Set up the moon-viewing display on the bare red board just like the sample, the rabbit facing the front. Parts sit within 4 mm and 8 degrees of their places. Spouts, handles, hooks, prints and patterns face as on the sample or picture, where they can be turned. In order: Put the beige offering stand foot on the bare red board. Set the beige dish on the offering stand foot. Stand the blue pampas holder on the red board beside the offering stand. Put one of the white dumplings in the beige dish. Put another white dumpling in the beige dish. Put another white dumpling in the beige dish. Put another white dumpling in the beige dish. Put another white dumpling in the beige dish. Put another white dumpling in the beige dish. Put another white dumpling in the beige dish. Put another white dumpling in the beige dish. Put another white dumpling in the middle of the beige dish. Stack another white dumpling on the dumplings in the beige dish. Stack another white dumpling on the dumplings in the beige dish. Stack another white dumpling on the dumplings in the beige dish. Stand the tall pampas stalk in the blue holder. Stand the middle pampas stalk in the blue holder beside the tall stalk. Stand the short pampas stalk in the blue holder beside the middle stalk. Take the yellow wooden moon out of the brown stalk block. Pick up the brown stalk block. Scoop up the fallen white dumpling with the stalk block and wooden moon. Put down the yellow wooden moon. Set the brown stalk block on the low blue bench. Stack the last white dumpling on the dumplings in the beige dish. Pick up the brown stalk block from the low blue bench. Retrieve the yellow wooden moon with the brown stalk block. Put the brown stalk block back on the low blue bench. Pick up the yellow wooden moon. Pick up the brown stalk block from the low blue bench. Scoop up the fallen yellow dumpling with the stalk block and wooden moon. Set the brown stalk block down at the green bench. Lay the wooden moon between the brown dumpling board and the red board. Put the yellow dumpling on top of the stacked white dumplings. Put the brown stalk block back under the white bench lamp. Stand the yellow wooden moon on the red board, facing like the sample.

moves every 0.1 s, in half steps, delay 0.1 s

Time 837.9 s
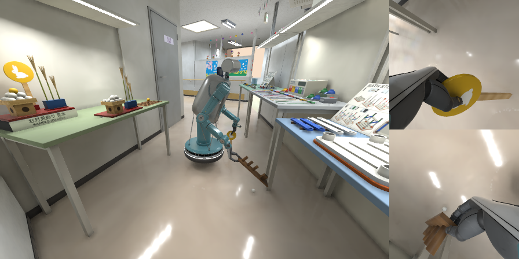C522 R600678514590533470467594504008t516537624i521559624m505560625e520595562 L621696690450582472466452419003t515464624i520446625m503446625e583600707

L419516508484440519500e453502493
L433508501485450513500e455500493
L445506497488460510500e460500494
L462502496491472504500e470498496
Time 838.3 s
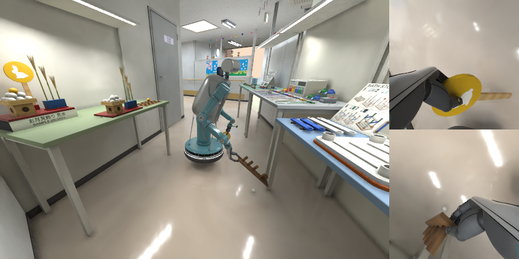C522 R600678514590533470467594504008t516537624i521559624m505560625e520595562 L604699691459570441512440421003t515464624i520445625m503446625e573601705

L476502497493484503500e480498496
L490500500498494502500
hold
L502498500500500500500
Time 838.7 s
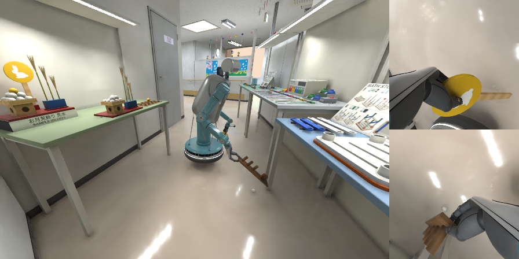C522 R600678514590533470467594504008t516537624i521559624m505560625e520595562 L599700690467565432525437427003t515464624i520445625m503446625e568601704

hold
B501499500
B505495494
B513486482
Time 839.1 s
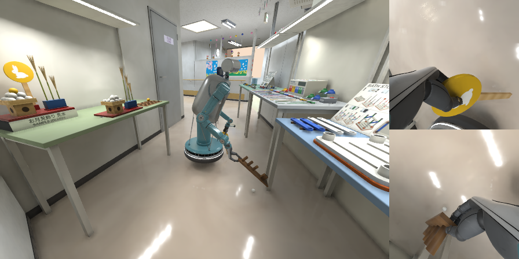C522 R600678514590533470467594504008t516537624i521559624m505560625e520595562 L599699690467565432525437427003t515464624i520445625m503446625e568601704

Rt503532484i499488496 B523476468
B531466457
B536460449
B538458446
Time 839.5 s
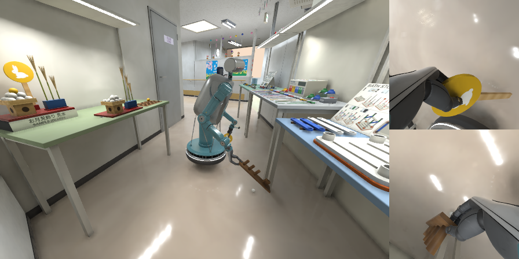C522 R598678497587533462467594507008t516537624i521560625m505560625e522595552 L612699673461565435518437425003t515464624i520445625m503446625e583601690

B536459448
B531465455
B524473466
Lt502477491m501508497 B515484479
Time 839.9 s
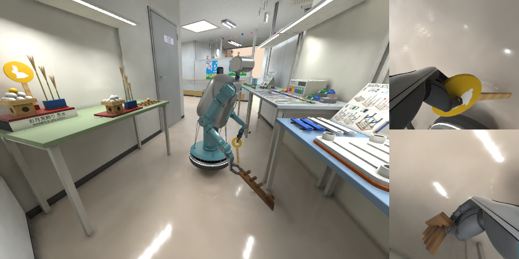C522 R590678467580533449469594512008t516537624i521560625m505560625e524595533 L631699638451566442506437423003t515464624i520445625m503446625e605601660

hold
hold
B500500500
R498500500
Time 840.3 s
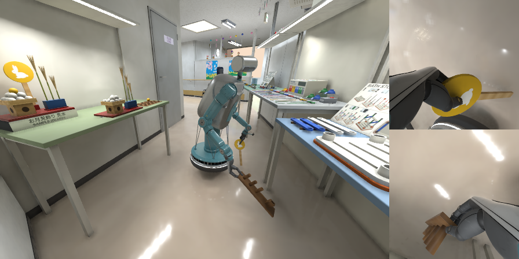C522 R587678461578533446469594513008t516537624i521560625m505560625e524595529 L635699630449565444503437423003t515464624i520446625m503446626e609601652

R496504501498496498500
R493508507498490498500e489496485
R487514512500484498500e484494480
R483516513500478500500e477492471
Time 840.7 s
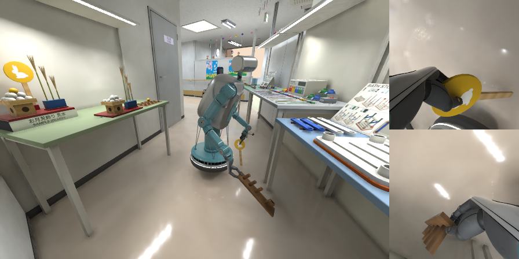C522 R587679461579533449469594512008t516537624i521560625m505560625e522594527 L635699630449565444503437423003t515464624i520446625m503446626e610600652

R478518516502474500500e473490464
R478520518502472500500e473490462
R478518520500470500500e476490465
R477516522500468500500t502531484i499485494m500487495e483492472
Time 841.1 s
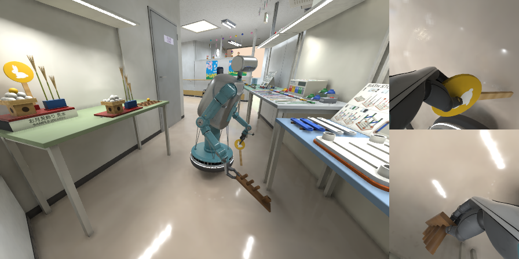C522 R583683465587535464466594508008t516538624i521560625m505560625e518593521 L635699629449565444503437423003t515464624i520446625m503446626e610601651

R477512522502466500500e490494480
R477510522502464500500e496498489
R477506524502460500500e501502496
R476502528502454500500e501502496
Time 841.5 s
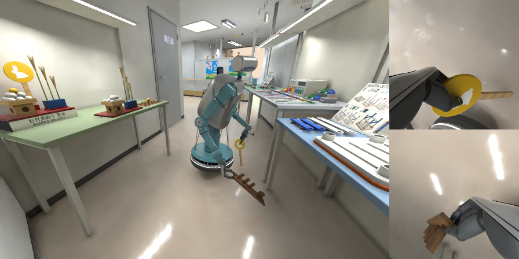C522 R578687470592537487463593501008t516538624i521561625m504561625e516592517 L635699629449565444503437423003t515464624i520446625m503446626e610600651

R476498530502450500500e498500491
R477492524502452502500e493496484
R480488516502462502500e489494482
R488490510500476500500e491494486
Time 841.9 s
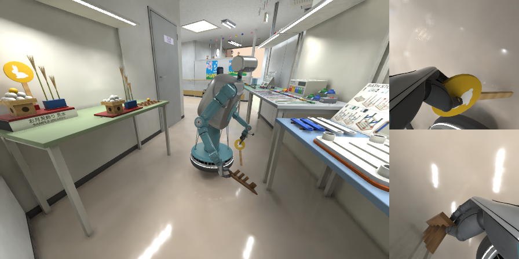C522 R573687477590539519462592490008t516538624i521561625m504561625e515591515 L635699629449565444503437423003t515464624i520446625m503446626e610601652

Re497498493
hold
hold
R500498500502500498500
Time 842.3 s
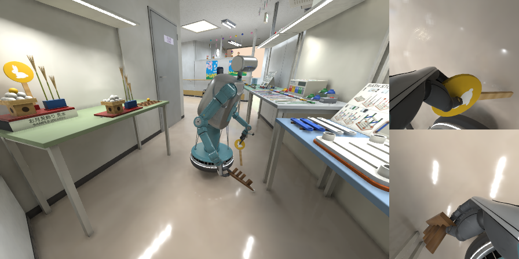C522 R571686479587540528463592485008t516538624i521561625m504561625e514590513 L635699629449565444503437423003t515464624i520446625m503446626e610600651

R502502502
R503510507
R502518511498500498500e505506493
R502524513498498498500e504506489
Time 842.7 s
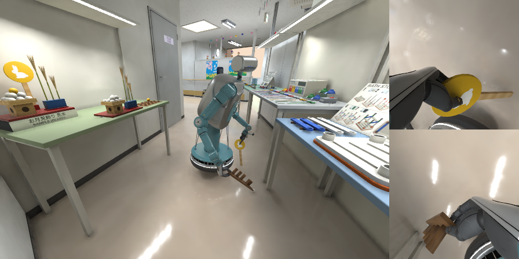C522 R571687479587540529463592486008t516538624i521561625m504561625e515591513 L635699629449565444503437423003t515464624i520446625m503446626e610600651

R502526513496498497500e509510494
R503528515e515510499
R505528517498498500500e514508493
R503528515498498500500e513508488
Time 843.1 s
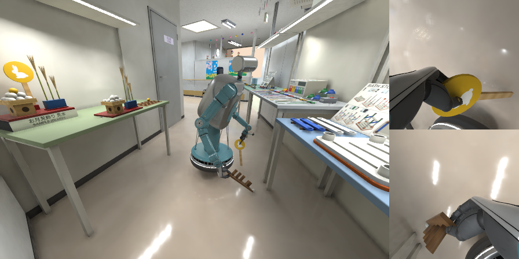C522 R571692482587540529463592484008t516538624i521561625m504561625e516593511 L635699629449565444503437423003t515464624i520446625m503446626e610601652

R504522513498498500500e511508494
R508512510e510508502
R511504506
R511500504
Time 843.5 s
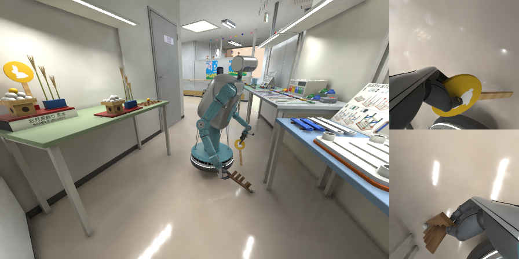C522 R573697485586541529463591481008t516538624i521561625m504561625e519594510 L635699629449565444503437423003t515464624i520446625m503446626e610601652

R513498505
R515498505
R515498505
R518498504
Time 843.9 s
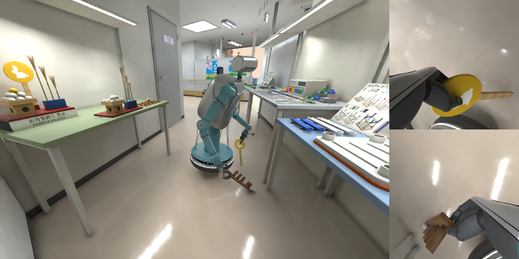C522 R575698486586541529463591481008t516538624i521561625m504561625e520595511 L635699629449565444503437423003t515464624i520446625m503446626e610601652

R517498506e500500492
R517496506e496498487
R513496505e498498489
R513498505
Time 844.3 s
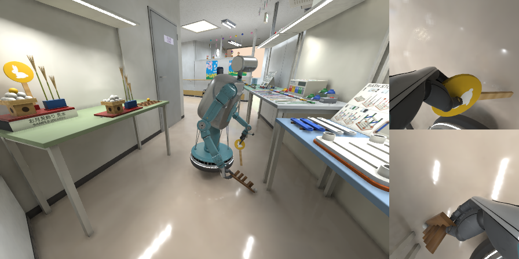C522 R579698487586541529463591481008t516538624i521561625m504561625e520595509 L635699629449565444503437423003t515464624i520446625m503446626e610601652

R515498505
R517498506
R517498506
R515498505
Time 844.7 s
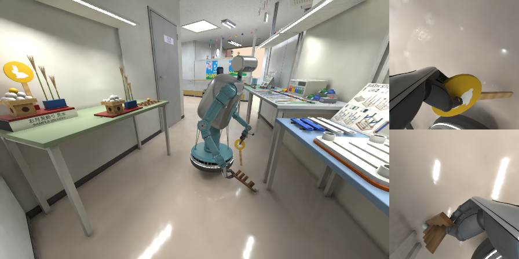C522 R582698488586541529463591482008t516538624i521561625m504561625e521596509 L635699629449565444503437423003t515464624i520446625m503446626e610601652

R515498505
R517498506
R517498506 Lt501477491m501508496
R515498505t503530485m500486494
